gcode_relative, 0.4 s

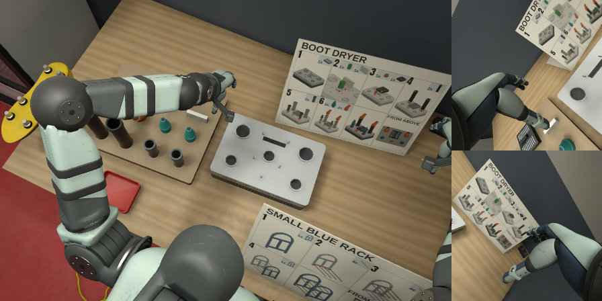R 563 -318 374, 0 0 -100, 98 22 0, 81, tips 13 -10 103, 18 89 104, 3 90 105, -11 90 102. L 537 172 244, 0 0 -100, -100 6 0, 78, tips 13 6 105, 20 -85 105, 5 -84 105, -8 -34 56. Base. Camera 106 -39 1124, 32 15 -94, 44 -90 1

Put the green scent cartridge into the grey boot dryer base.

T1 G91 G1 X-0.2 Y0.4 Z0.2
T2 G91 G1 X32.6 Y65.1 Z-54.9 A-0.2 B-0.3 C-1.7 S78.5
